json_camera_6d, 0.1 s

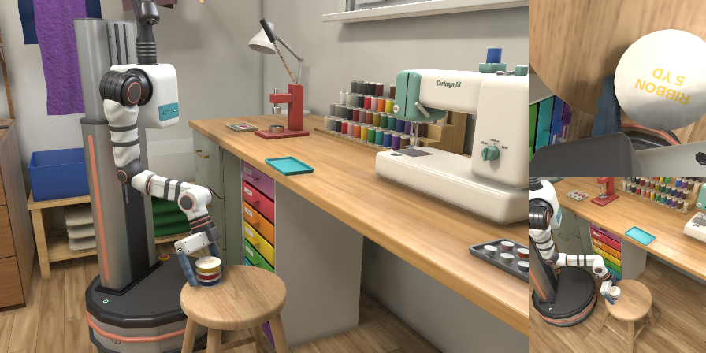R -135 264 1275, 36 93 -1, -61 23 -76, 96. Camera 1097, -1 -96 -28
{"arm": {"position": [-0.135, 0.264, 1.275], "rotation": [0.707, -0.283, -0.648, -0.607, 0.228, -0.761], "gripper": 0.096}}

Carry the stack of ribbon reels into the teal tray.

{"arm": {"position": [-0.135, 0.263, 1.275], "rotation": [0.707, -0.283, -0.648, -0.607, 0.228, -0.762], "gripper": 0.068}}
